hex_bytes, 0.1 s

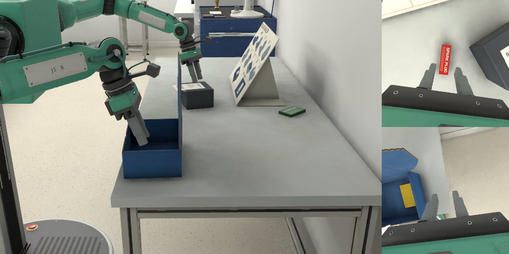R -117 405 958, 35 94 0, 0 0 -100, 30. L 22 502 1823, 26 95 -14, -45 -1 -89, 39. Base. Camera 1349, 0 37 93, 100 1 0

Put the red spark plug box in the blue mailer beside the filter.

800800800800800800B9781F80888380B7FD7D1618800800800
